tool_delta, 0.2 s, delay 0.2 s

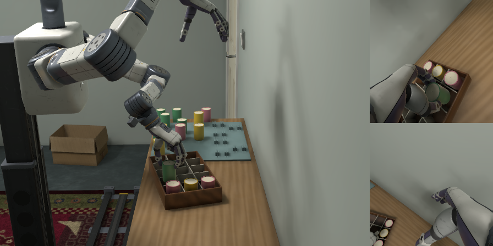R 47 237 1356, 0 100 0, 100 0 6, 96, tips 15 -12 123, 21 106 124, 4 106 125, -13 107 122, -28 104 102. L -66 666 1429, 0 100 0, -96 0 28, 40, tips 15 -19 124, 24 -73 126, 6 -73 125, -10 -42 56, -22 -42 51. Base. Camera 786, -1 34 94, 100 2 0

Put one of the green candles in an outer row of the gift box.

R500500500 L500501548501501500485t501487498i499507499m500507498r500500500l500500500 B500500500
